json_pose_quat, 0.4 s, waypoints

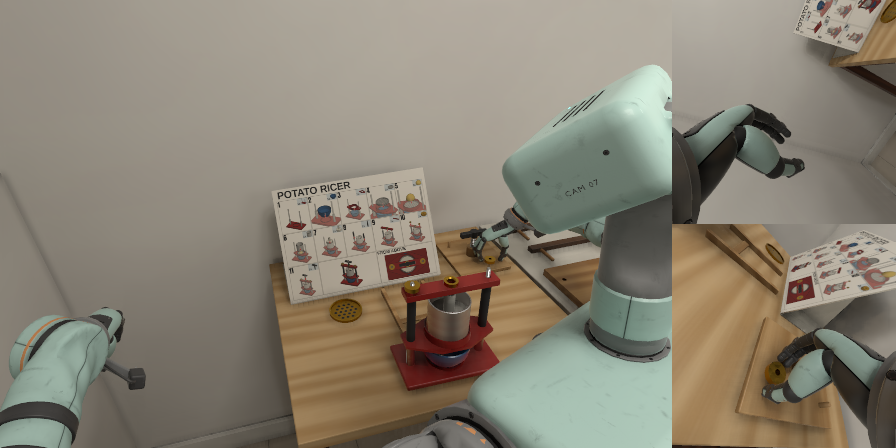R 549 -484 30, 0 0 -100, 65 76 0, 38, tips 13 13 105, 18 63 105, 3 64 105. L 521 441 271, 40 17 -90, -84 47 -28, 34, tips 12 -16 104, 18 -63 105, 4 -63 105. Base. Camera -83 376 745, 75 -44 -50, -54 -84 -7
{"right": {"position": [0.549, -0.484, 0.030], "rotation": [0.002, 0.348, 0.938, -0.001], "gripper": 0.038, "thumb": [0.013, 0.013, 0.105], "index": [0.018, 0.063, 0.105], "middle": [0.003, 0.064, 0.105]}, "left": {"position": [0.521, 0.441, 0.271], "rotation": [0.222, -0.514, 0.828, -0.032], "gripper": 0.034, "thumb": [0.012, -0.016, 0.104], "index": [0.018, -0.063, 0.105], "middle": [0.004, -0.063, 0.105]}, "base": [0.000, 0.000, 0.000]}

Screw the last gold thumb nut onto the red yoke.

{"right": {"position": [0.549, -0.484, 0.026], "gripper": 0.024, "thumb": [0.013, 0.020, 0.105], "index": [0.018, 0.055, 0.105], "middle": [0.003, 0.056, 0.105]}, "left": {"position": [0.521, 0.442, 0.271], "middle": [0.004, -0.062, 0.105]}, "base": [0.000, 0.001, 0.001]}
